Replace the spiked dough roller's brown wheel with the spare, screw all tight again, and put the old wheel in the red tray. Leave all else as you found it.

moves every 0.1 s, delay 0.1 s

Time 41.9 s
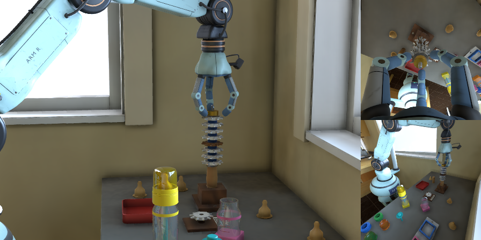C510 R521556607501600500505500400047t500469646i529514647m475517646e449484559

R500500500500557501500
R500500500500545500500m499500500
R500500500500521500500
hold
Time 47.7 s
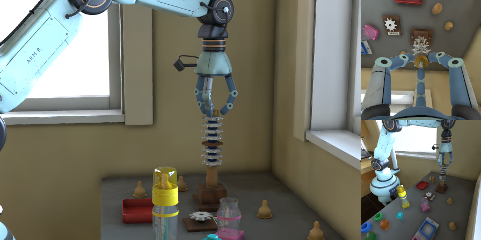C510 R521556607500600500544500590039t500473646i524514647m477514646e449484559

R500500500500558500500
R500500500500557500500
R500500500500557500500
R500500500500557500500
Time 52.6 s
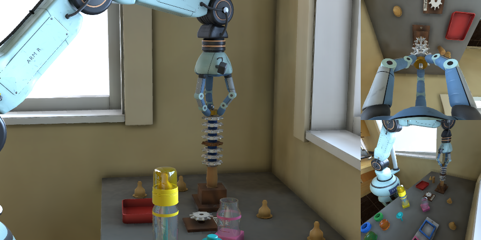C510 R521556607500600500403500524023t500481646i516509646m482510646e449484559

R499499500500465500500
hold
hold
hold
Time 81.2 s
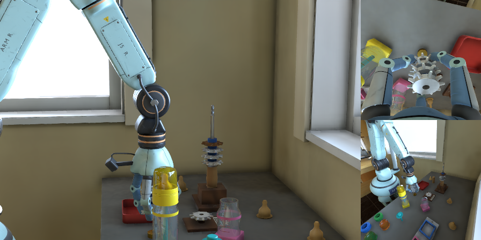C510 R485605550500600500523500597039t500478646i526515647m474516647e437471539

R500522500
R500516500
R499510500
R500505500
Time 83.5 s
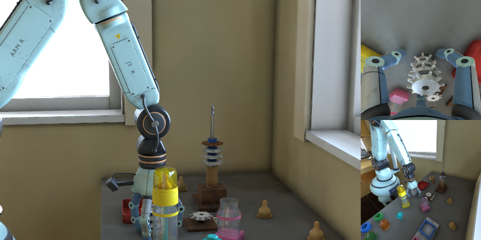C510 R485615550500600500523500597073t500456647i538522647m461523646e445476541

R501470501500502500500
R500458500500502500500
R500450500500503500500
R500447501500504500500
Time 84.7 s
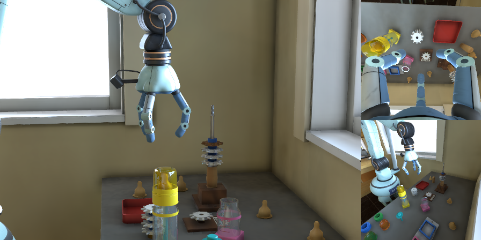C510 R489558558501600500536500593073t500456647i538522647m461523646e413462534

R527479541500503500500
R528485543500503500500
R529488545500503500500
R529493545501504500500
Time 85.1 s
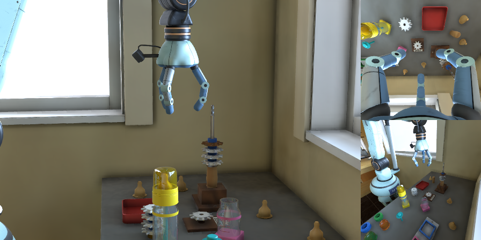C510 R500547575500600499541501591073t500456647i538522647m461523646e424466539

R529496545501504500500
R529499544501503499500
R528501544501503499500
R523504536501503500500
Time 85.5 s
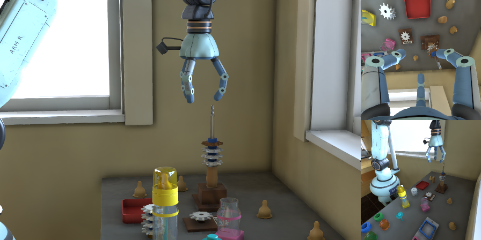C510 R513545594500600500546500589073t500456647i538522647m461523646e439474550

R517508526500502500500
R510520515500502499500
R504533507501503499500
R501542501501503500500
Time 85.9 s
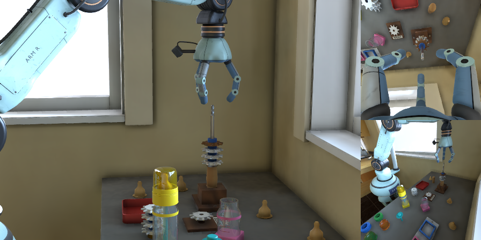C510 R520549606500600499550501587073t500456647i538522647m461523646e449483559

R500545499500503500500
R500536500
R500524500500502499500
R500510499
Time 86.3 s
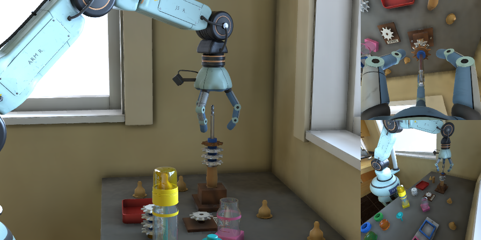C510 R521567607500600499553501585073t500456647i538522647m461523646e451486560

hold
R500500500
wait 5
R500504501t500512500i490494500m510494500
R499509501501500501500
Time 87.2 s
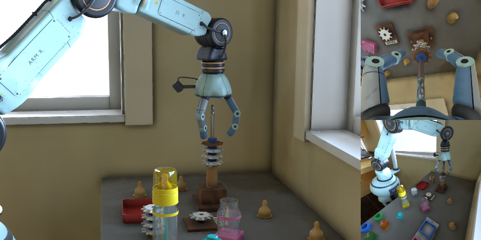C510 R521569607500600500554500584073t500456647i538522647m461523646e451486560

R499510501t500513500i490494500m510494500
R500508500t500506500i495497500m504497500
R500504500t500504500i495497500m504498500
Ri498499500m501499500
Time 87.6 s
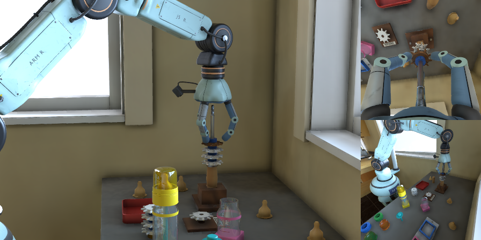C510 R520573607500600501554500584047t500471647i528516647m472516647e452487561

R500500500t500505498i494497498m506497498
Rt500500499i499499500m503499500
Rt500505500i496497500m504498500
Rt500510501i491495501m508495501
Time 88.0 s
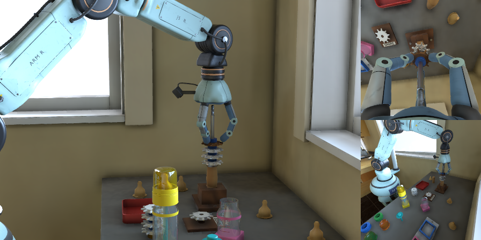C510 R520573607500600500554500584038t500474646i523514646m476514646e452487561

Ri490494500m509494500
Rt500505500i491495500m510494500
Rt500501500i499499500m501500500
Rt500504498i495497497m505498497
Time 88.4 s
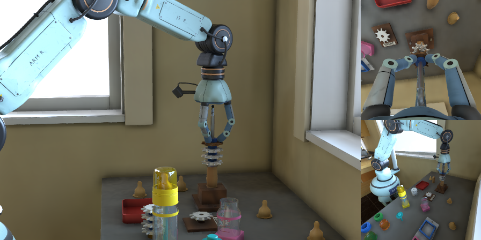C510 R520573607500600501554500584023t500482647i517510648m482510648e452487561

Rt500508496i490495494m509495494
Rt500510495i488493493m512493493
Rm512493494
hold
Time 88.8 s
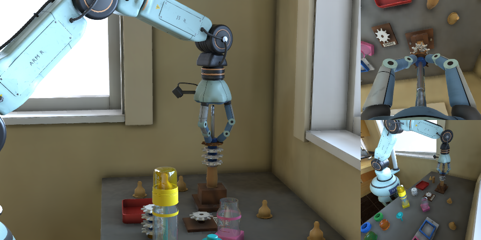C510 R520573607500600501554500584023t500482647i517510647m481511647e452487561

hold
hold
hold
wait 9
R500493500
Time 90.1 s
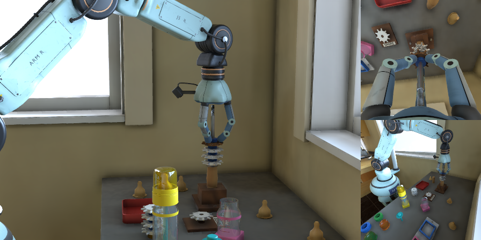C510 R520573607500600501554500584023t500482647i517510647m481511647e452487561

R500484500
R500476500
R500471500
R500468500
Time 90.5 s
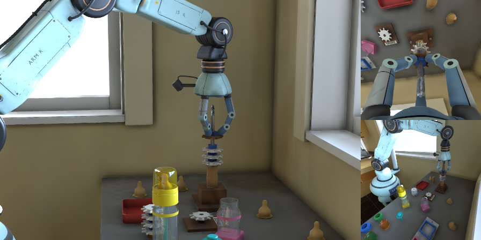C510 R520567607500600501554500584023t500482647i517510647m481511647e451486560

R500468500
R500468500
R500470500
R502472498
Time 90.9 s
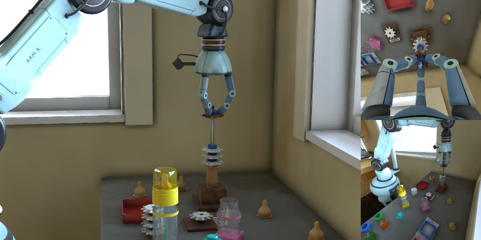C510 R520553607500600501554500584023t500482647i517510647m481511647e449484559

R505477493
R512486481
R520494469
R525499460
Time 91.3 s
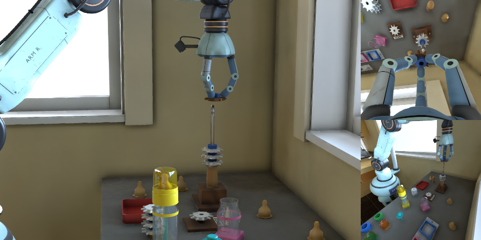C510 R523544603500600500554500584023t500482647i517510647m481511647e450484558

R528500456
R529500454
R530501453
R528505455
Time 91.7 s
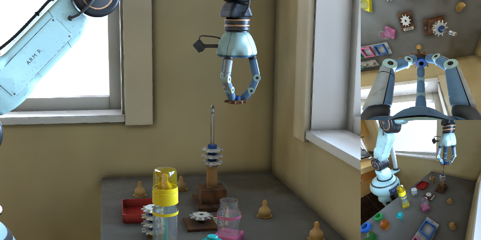C510 R535543585499600501554500584023t500482647i517510647m481511647e455486552

R527511456
R524522461
R519534470
R512545481
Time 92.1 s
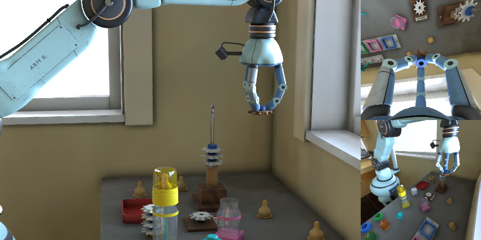C510 R546548566499600501554500584023t500482647i517510647m481511647e463492545

R506551490
R502553496
R500553499500500499500
R500554500
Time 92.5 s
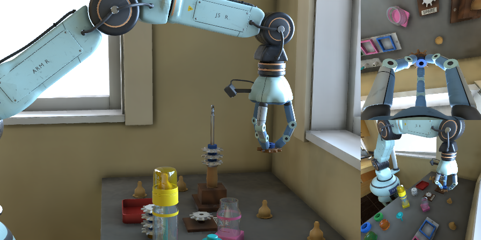C510 R550569561499600501554500584023t500482647i517510647m481511647e467496543

R500553500
R499555500
R499553500
R500548500
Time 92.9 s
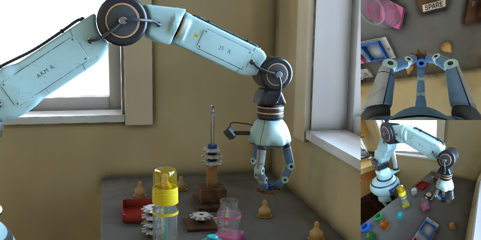C510 R550594561499600501554500584023t500482647i517510647m481511647e471501544

R500543500
R500530500
R500516500
R500509500
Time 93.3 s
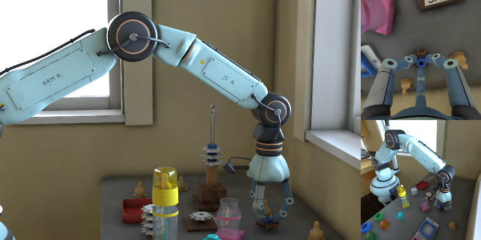C510 R550612561499600501554500584023t500482647i517510647m481511647e475509545

R499506500
hold
R500501500
hold
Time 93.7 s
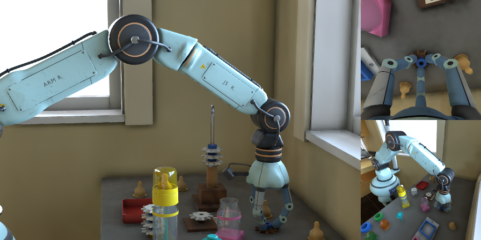C510 R550614561500600501554499584023t500482647i517510647m481511647e476510545

hold
R500500500t500508497i490494495m511494495
Rt500502498i496498497m505497497
R500499500t500495500i503502499m499501499
Rt500492500i506503500m496502500
Rt500492501i507504501m495503501
Rt500496500i504502500m497502500
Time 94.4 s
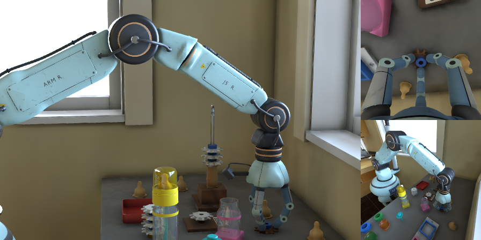C510 R550614561500600501554500584031t500476647i520512646m479512646e476510545

Ri501501500m499501500
R501497500
R501494500
R501495500
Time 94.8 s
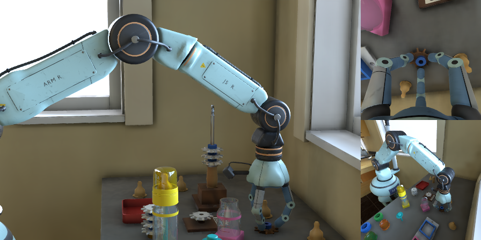C510 R550613561500600501554500584036t500474646i522513646m478513647e476510545

hold
hold
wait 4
R499500500
R498500501
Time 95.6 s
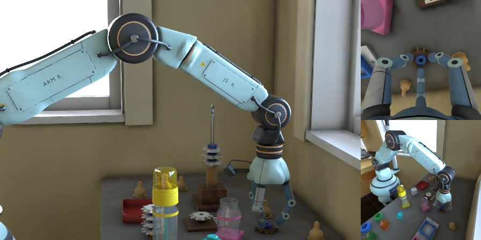C510 R550612561500600501554500584036t500474646i522513646m478513647e476509545

hold
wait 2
Rt500505500i496498500m504498500
hold
Rt500505500i496498500m504497500
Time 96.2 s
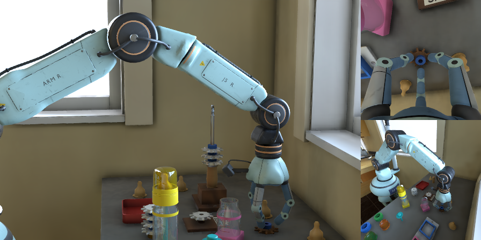C510 R550612561500600501554500584034t500475646i522513646m478513647e475509545

Rt500505500i496497500m504497500
Rt500505500i496497500m504497500
Rt500505500i496497500m505498500
Rt500505500i496498500m505498500
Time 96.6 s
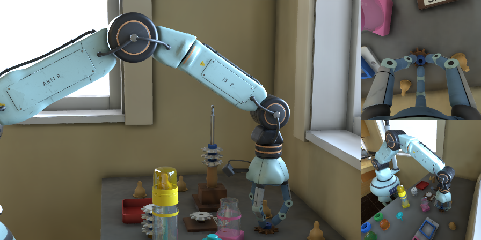C510 R550612561500600501554500584022t500482646i517510647m483509647e475509545

Rt500505500i496498500m505498500
Rt500505500i496498500m505497500
Ri496497500
Rt500502499i496498498m504497498
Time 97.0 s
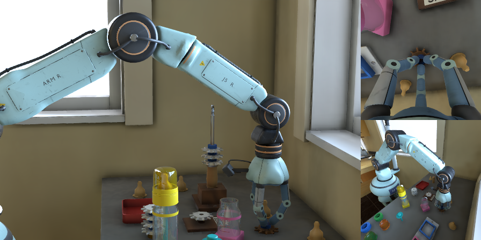C510 R550612561500600501554499584010t500488647i512507647m489507647e475509545

Rt500505497i492496495m508495495
Rt500509496i488493493m512493493
Rt500507496i490494494m510494494
Rt500508496i489494494m511494494
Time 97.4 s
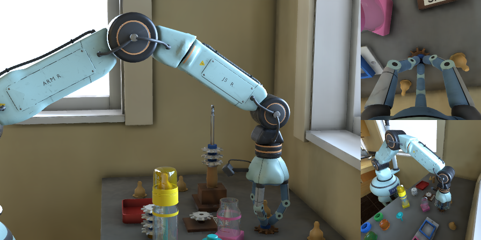C510 R550612561500600501554499584008t500489646i512507647m489506647e475509545

hold
Rt500509496i488493494m512494493
hold
hold
hold
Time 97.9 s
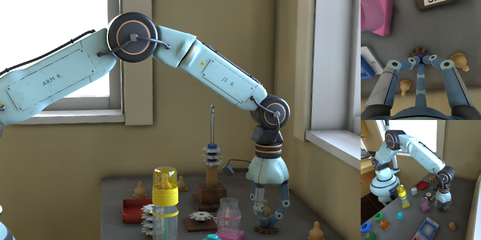C510 R550612561500600501554500584008t500489646i512506647m489506647e475509545

hold
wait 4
R500493500
R500484500
R500469500
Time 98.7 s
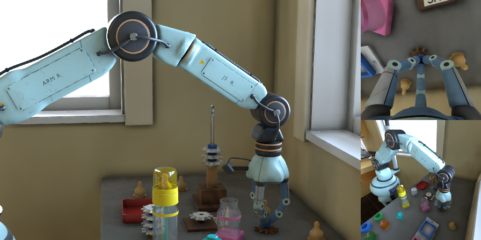C510 R550610561500600501554500584008t500489647i511506647m489506647e475508545

R500458500
R500450500
R500449500
R501448500500499500500
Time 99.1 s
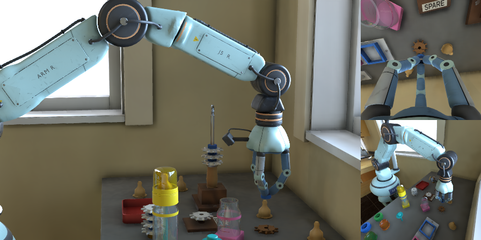C510 R550591561500600501554499584008t500489647i511506647m489506647e470501544

R499448501
R494450502
R487454503
R477463505
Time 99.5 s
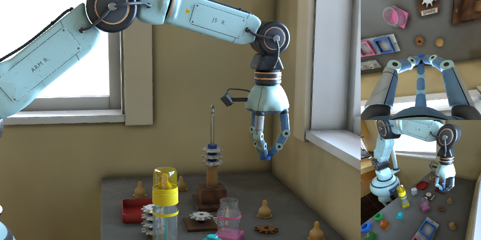C510 R548569561500600501553499585008t500489647i511506647m489506647e465494543

R466472507
R456484509
R451495509500499501500
R452506509
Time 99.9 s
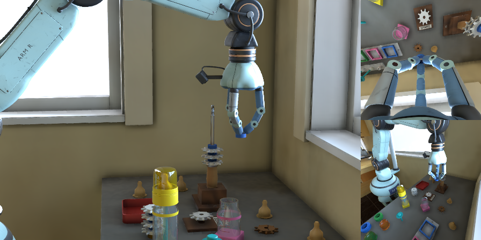C510 R532559564501600501553499585008t500489647i511506647m489506647e452481543

R455515509
R465527507
R476538505
R488547503
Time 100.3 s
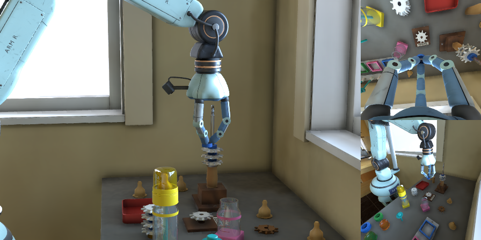C510 R514568567500600501553499585008t500489647i511506647m489506647e439472542

R496550501500499500500
R499550500
R500546499
R500535499
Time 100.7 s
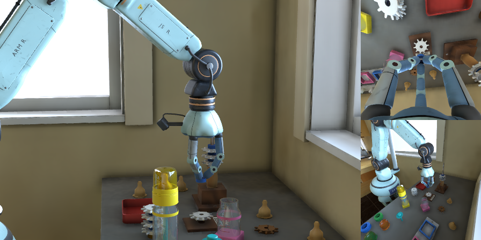C510 R512589568500600501552500586008t500489647i511506647m489506647e445476544

R500522500
R500510500
hold
hold
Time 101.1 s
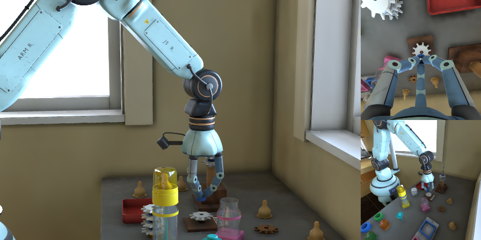C510 R512598568500600501552499586008t500489647i511506647m489506647e450480546

hold
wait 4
R501508502
R501515503499500500500
R501519502
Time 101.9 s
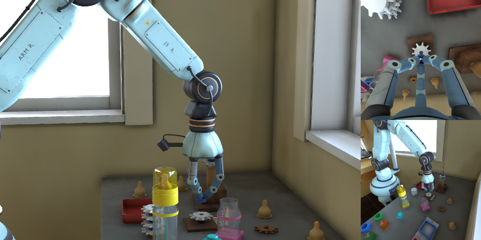C510 R513600568500600501552499586008t500489647i511506647m489506647e450481546

R500519501
R500514501
R500508500
R500503500
